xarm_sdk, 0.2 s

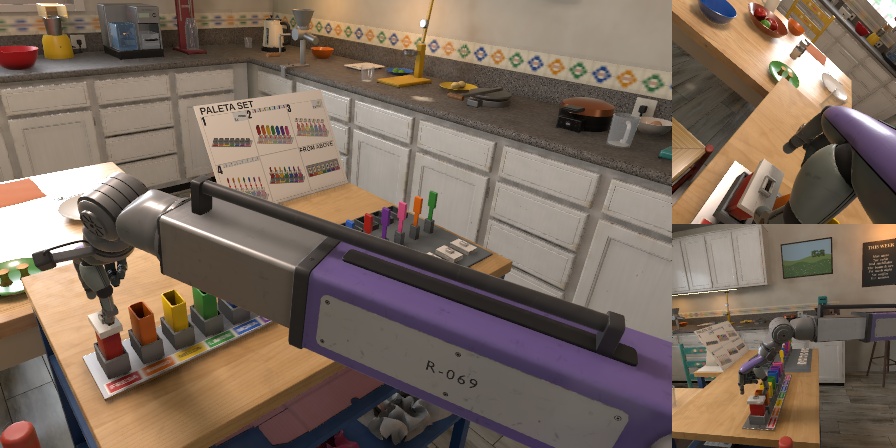R 727 300 126, 0 2 -100, 100 5 0, 38, tips 15 8 122, 15 86 122, 6 36 86, -9 31 77, -18 32 69. Base. Camera 39 409 589, 68 -57 -46, -62 -78 4
arm.set_servo_cartesian([727.0, 299.7, 125.6, -179.9, -0.9, 92.8])
arm.set_gripper_position(346)
arm.move_thumb(15.2, 8.4, 121.9)
arm.move_index(15.3, 86.2, 122.4)
arm.move_middle(5.9, 36.3, 85.7)
arm.move_ring(-8.6, 31.2, 77.5)
arm.move_little(-18.1, 31.8, 69.1)
base.move(0.0, 0.0, 0.0)

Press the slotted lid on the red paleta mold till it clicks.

arm.set_servo_cartesian([746.7, 300.1, 130.0, -180.0, -0.4, 92.0])
arm.set_gripper_position(350)
arm.move_thumb(15.1, 8.1, 122.2)
arm.move_index(15.2, 87.1, 122.9)
arm.move_middle(5.9, 36.2, 86.5)
arm.move_ring(-8.6, 31.2, 77.2)
arm.move_little(-18.1, 32.5, 70.6)
base.move(0.0, 0.1, 0.0)
